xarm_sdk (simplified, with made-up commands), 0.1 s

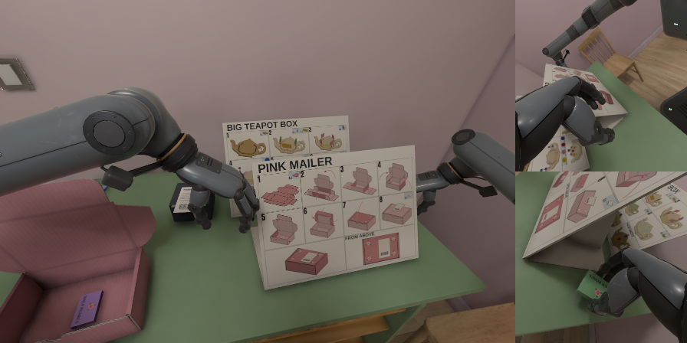R 600 -475 849, 0 0 -100, 35 94 0, 44, tips 17 15 124, 26 75 125, 6 75 125, -15 75 121. L 406 49 1021, -1 0 -100, 0 100 0, 50, tips 17 -14 123, 27 -80 125, 6 -81 124, -16 -80 121. Base. Camera 140 -2 1316, 82 -2 -57, -3 -100 0
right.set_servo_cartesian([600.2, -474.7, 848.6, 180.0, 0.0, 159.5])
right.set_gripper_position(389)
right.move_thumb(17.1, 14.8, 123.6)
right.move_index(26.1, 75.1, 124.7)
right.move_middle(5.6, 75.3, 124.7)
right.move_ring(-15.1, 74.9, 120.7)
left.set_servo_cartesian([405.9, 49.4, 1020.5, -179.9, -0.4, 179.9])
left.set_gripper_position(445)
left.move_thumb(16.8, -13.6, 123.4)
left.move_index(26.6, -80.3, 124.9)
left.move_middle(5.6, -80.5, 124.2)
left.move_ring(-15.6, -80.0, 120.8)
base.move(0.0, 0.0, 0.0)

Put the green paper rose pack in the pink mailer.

right.set_servo_cartesian([582.8, -492.2, 881.3, 180.0, 0.0, 152.5])
right.set_gripper_position(256)
right.move_thumb(17.3, 25.0, 122.6)
right.move_index(26.2, 69.5, 124.2)
right.move_middle(5.6, 72.0, 124.3)
right.move_ring(-15.1, 72.5, 120.2)
left.set_servo_cartesian([405.0, 49.1, 1020.9, -179.9, -0.4, 179.9])
left.set_gripper_position(446)
left.move_thumb(16.9, -13.8, 123.4)
left.move_index(27.1, -80.3, 124.9)
left.move_middle(5.6, -81.0, 124.2)
left.move_ring(-15.5, -79.9, 121.4)
